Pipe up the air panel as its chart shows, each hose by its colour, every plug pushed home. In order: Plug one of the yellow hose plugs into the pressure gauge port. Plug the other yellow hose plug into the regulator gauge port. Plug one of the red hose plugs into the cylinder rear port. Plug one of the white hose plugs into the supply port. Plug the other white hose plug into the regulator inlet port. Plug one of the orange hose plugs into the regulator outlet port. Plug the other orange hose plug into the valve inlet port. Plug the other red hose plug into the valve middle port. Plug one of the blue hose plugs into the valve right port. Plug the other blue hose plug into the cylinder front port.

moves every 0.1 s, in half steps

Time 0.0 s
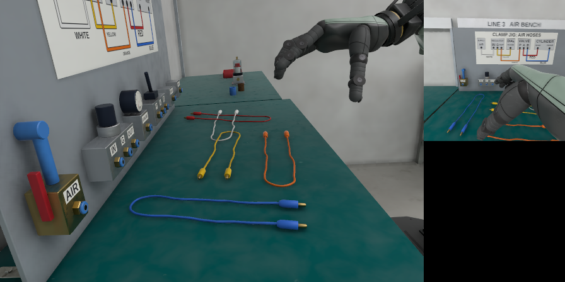C519 R544523386447569450415460535115t519487648i527625649m505626650r484626645e656513471

hold
Rm500498500
Ri497500500m500477498r500488501
Ri495500500m501448482r500451492
Ri493500499m502435455r502429465
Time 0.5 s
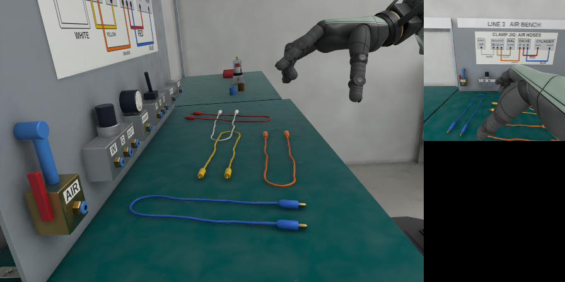C519 R544523386447569450415460535100t519487648i524624649m506587641r483594644e656513471

Rm502452449r503439437
Rm502479463r503471444
hold
Rm501498492r500500491
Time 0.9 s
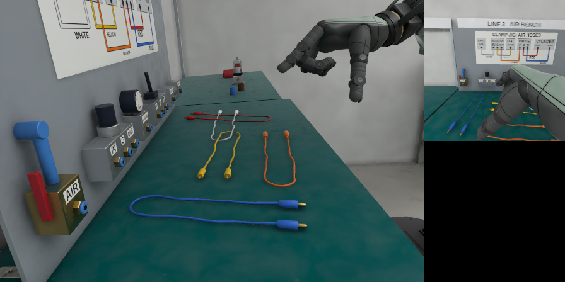C519 R544523386447569450415460535081t520487647i520621650m508553595r486549581e656513471

Ri499500500m500499494
R503502518501500498500t500503501i500497500
R508502544500498492500t500507501i500494500
R507504567500494487500t500510501i500491500
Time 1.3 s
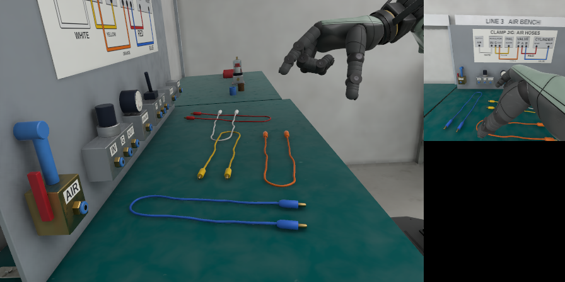C519 R545524392451571450413464534073t520492649i520615650m508552589r487548580e659513473

R504504576501490484500t500511501i500491500
R503504580503488482500t500510500i500490500
R502502576503488484500t500511500i500489498
R502504570502488486500t500510500i500489492
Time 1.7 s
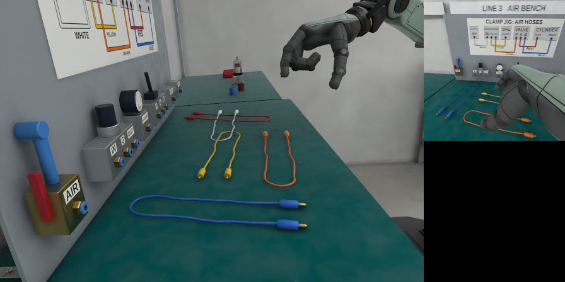C519 R546525409465577447407475525053t520505649i520602649m508552589r487548580e667513477

R501504567502486486500t500509497i501490486
R504504570502486486500t500509491i502491483
R505504573502486486500t501510485i502491488
R507506573502486486500t502510482i502491494
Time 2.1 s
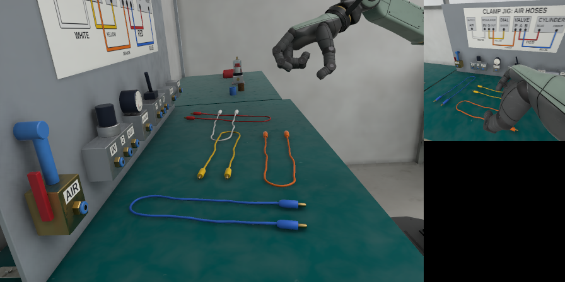C519 R548526426480581444402485514033t521518638i522588631m508552589r487548580e670512474

R510506576502488488500t502509488i502490499
R514508579502490488500t501509494i501495500
R515510584502490488500t500510499i500495500
R520510587502492488500i500497500
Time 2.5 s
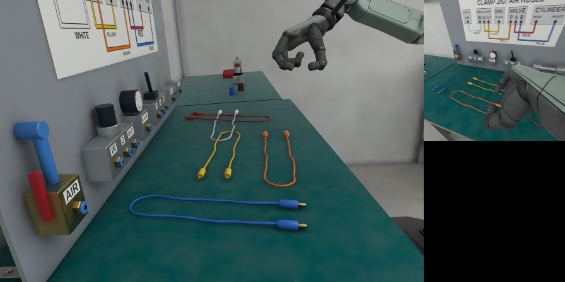C519 R552528444491582443400493506018t522530629i523580631m508552589r487548580e668513470

R525512591502496488500t500505500i500497500
R530514595501500490500t500501500
R533514598499502489500t500501500
R539516599498508491500t500499500
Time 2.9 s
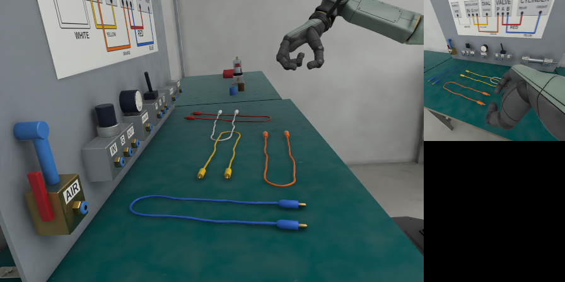C519 R559530465496581442400500507013t522533629i523578631m508552589r487548580e666513467

R545516599500512494500t501502498i501496498m500500499r500500498
R551518595500516494500t500501500i500499500m500501500r500500499
R553518589499522496500t500501500i500501500
R554518585499526498500i500502501m500500501r500500501
